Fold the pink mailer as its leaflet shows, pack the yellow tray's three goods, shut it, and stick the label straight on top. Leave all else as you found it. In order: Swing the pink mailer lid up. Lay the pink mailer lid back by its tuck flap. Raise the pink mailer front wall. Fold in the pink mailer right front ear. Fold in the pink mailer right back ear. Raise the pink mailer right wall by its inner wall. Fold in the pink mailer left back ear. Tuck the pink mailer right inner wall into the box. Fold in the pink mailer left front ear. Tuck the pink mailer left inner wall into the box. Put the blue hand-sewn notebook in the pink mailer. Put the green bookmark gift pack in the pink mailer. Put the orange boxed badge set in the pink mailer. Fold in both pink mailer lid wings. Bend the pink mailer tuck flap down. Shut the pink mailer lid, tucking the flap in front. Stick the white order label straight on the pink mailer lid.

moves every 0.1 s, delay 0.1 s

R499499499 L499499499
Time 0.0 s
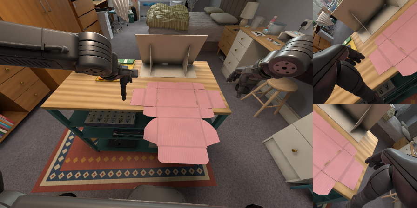C549 R581578337500600500505500600080t513490603i518589604m503590605r489590602l476588586e626541254 L473575331500600500495500400081t513510603i518411604m503410605r489410602l476412586e402515282

R499497499 L499497499
R499491499e500492501 L499491499e500492501
R500483499e500483501 L500483499e501483501
R500474499e500475501 L500474499e501475501
R500467499e499471501 L500467499e500471499
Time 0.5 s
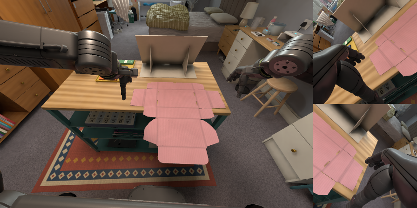C549 R580578337500600500505500600080t513490603i518589604m503590605r489590602l476588586e626541254 L473575331500600500495500400081t513510603i518411604m503410605r489410602l476412586e401515282

R499467499e499471501 L499467499e500472499
R499469499e499472501 L499470499e500473500
R499471499e500472501 L499472499e500474501
R499471499e500472501 L500471499e500472501
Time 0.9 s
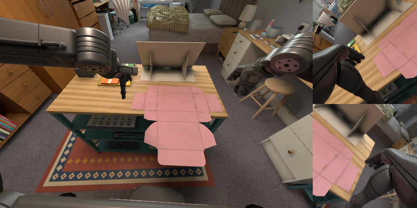C549 R581577337500600500505500600080t513490603i518589604m503590605r489590602l476588586e626541254 L473573331500600500495500400081t513510603i518411604m503410605r489410602l476412586e401515282

R499471499e500471501 L500472499e500472501
R499472498e500472501 L499473499e501472501
R500476499e500473500 L499477498e501473502
R500483499e500479500 L499484499e501480502
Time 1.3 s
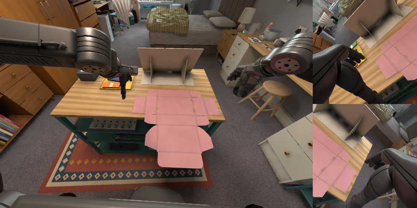C549 R580577337500600500505500600080t513490603i518589604m503590605r489590602l476588586e626541254 L473573331500600500495500400081t513510603i518411604m503410605r489410602l476412586e401515282

hold
hold
R499498499
hold
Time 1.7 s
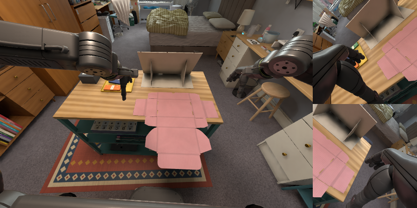C549 R581578337500600500505500600080t513490603i518589604m503590605r489590602l476588586e626541254 L473575331500600500495500400081t513510603i518411604m503410605r489410602l476412586e402515282

hold
hold
B500497502
B500491505
B500485508
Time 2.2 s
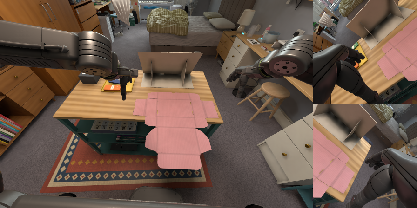C549 R581578337500600500505500600080t513490603i518589604m503590605r489590602l476588586e627541254 L473575331500600500495500400081t513510603i518411604m503410605r489410602l476412586e402515282

B500480511
B500475514
B500469518
B500464521
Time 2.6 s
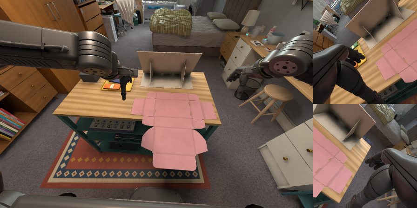C549 R581578337500600500505500600080t513490603i518589604m503590605r489590602l476588586e625541254 L473575331500600500495500400081t513510603i518411604m503410605r489410602l476412586e401515283

R501500499 B500459523
B500454526
B500450528
B500446530
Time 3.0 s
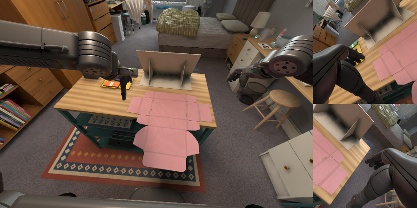C549 R581578337500600500505500600080t513490603i518589604m503590605r489590602l476588586e625541253 L473575331500600500495500400081t513510603i518411604m503410605r489410602l476412586e400515283

B501442532
B501439535
L501499499 B501437536
B501435537
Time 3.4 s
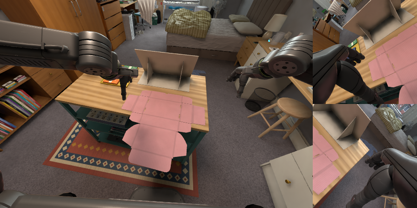C549 R581578337500600500505500600080t513490603i518589604m503590605r489590602l476588586e627541255 L473575331500600500495500400081t513510603i518411604m503410605r489410602l476412586e402515282

B501433538
B501431539
B501430539
B501430539
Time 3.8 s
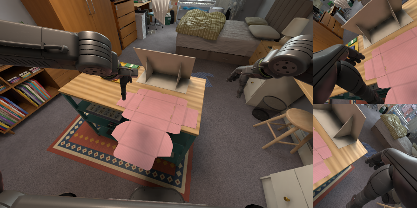C549 R581578337500600500505500600080t513490603i518589604m503590605r489590602l476588586e623541253 L473575331500600500495500400081t513510603i518411604m503410605r489410602l476412586e399515284

B501431539
B503431540
B503432540
B501433538
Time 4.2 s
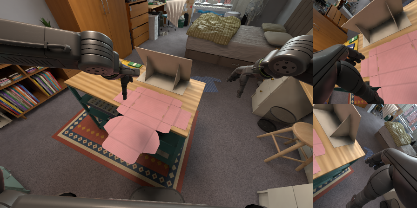C549 R582577339501600501505499600080t513490603i518589604m503590605r489590602l476588586e630542258 L475574332501600501495501400081t513510603i518411604m503410605r489410602l476412586e406515286

B501435536
B500438534
B500442533
B500445531
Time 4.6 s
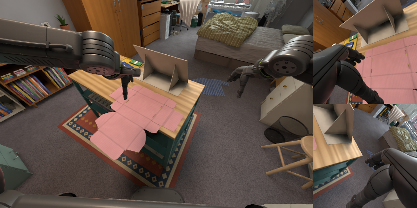C549 R581578338500600500505500600080t513490603i518589604m503590605r489590602l476588586e624541254 L474575332500600500495500400081t513510603i518411604m503410605r489410602l476412586e401515286

B500449529
B500453527
B500457524
B500461522
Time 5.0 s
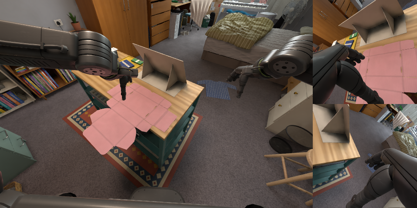C549 R580578337500600500505500600080t513490603i518589604m503590605r489590602l476588586e624541253 L473575331500600500495500400081t513510603i518411604m503410605r489410602l476412586e399515283

B500467519
B500472516
B500477512
B500483509
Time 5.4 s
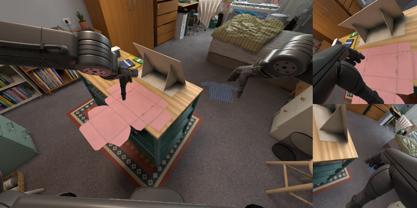C549 R580578337500600500505500600080t513490603i518589604m503590605r489590602l476588586e624541254 L473575331500600500495500400081t513510603i518411604m503410605r489410602l476412586e400515283

B500488505
B501494502
B501496502
B502494505
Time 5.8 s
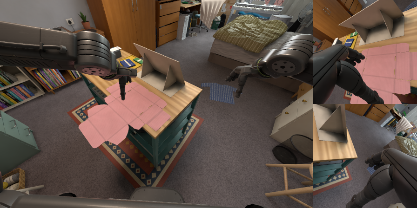C549 R579578338500600500505500600080t513490603i518589604m503590605r489590602l476588586e624541257 L472574332500600500495500400081t513510603i518411604m503410605r489410602l476412586e399516283

B503488510
B504481516
B505475521
B506470526
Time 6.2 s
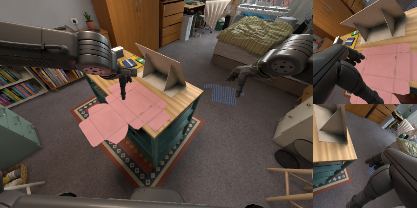C549 R580578339500600500505500600080t513490603i518589604m503590605r489590602l476588586e624541257 L473574332500600500495500400081t513510603i518411604m503410605r489410602l476412586e399516285

B507465532
B508461537
B510457541
B511452544
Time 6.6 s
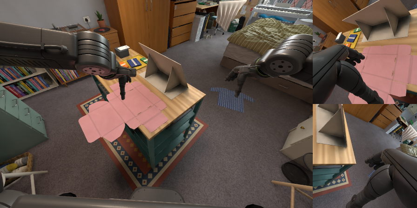C549 R579578339500600500505500600080t513490603i518589604m503590605r489590602l476588586e622541256 L472575332500600500495500400081t513510603i518411604m503410605r489410602l476412586e398516285

B511447548
B512444551
B514441554
B515438556
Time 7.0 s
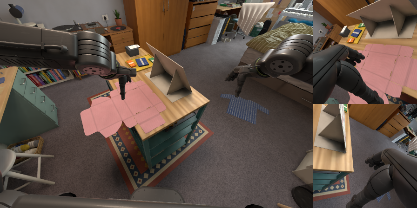C549 R579578339500600500505500600080t513490603i518589604m503590605r489590602l476588586e624541259 L472575333500600500495500400081t513510603i518411604m503410605r489410602l476412586e399516284

B515436558
B515434559
B516433560
B516432561
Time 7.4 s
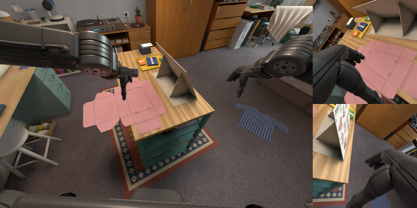C549 R581578337500600500505500600080t513490603i518589604m503590605r489590602l476588586e624541251 L474575331500600500495500400081t513510603i518411604m503410605r489410602l476412586e400515284

B516432561
B516432561
B516433560
B516435559
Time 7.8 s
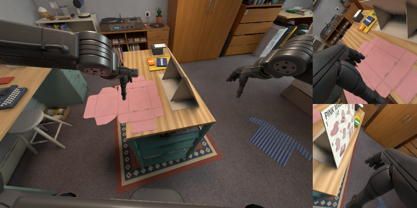C549 R581578338500600500505500600080t513490603i518589604m503590605r489590602l476588586e623541251 L473575331500600500495500400081t513510603i518411604m503410605r489410602l476412586e399515284

B515437557
B514439554
B513441552
B512445549
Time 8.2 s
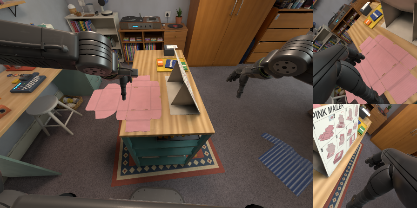C549 R580578338500600500505500600080t513490603i518589604m503590605r489590602l476588586e624541252 L473575331500600500495500400081t513510603i518411604m503410605r489410602l476412586e399515284

B511449546
B511453542
B510457538
B508463534
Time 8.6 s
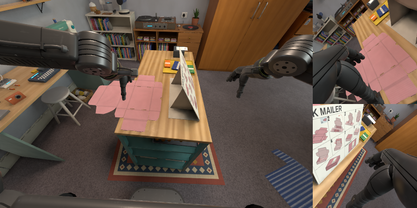C549 R580578337500600500505500600080t513490603i518589604m503590605r489590602l476588586e624541252 L473575331500600500495500400081t513510603i518411604m503410605r489410602l476412586e400515283

B506468529
B505473524
B504478519
B503484514
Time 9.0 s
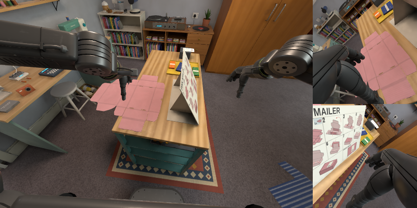C549 R580578337500600500505500600080t513490603i518589604m503590605r489590602l476588586e625541253 L473575331500600500495500400081t513510603i518411604m503410605r489410602l476412586e400515282

B502490509
hold
hold
hold
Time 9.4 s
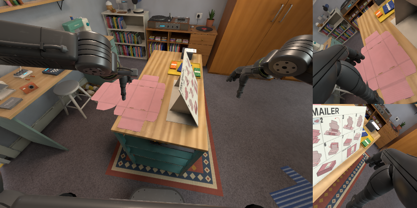C549 R580578337500600500505500600080t513490603i518589604m503590605r489590602l476588586e626541254 L473575331500600500495500400081t513510603i518411604m503410605r489410602l476412586e401515282

hold
hold
hold
hold
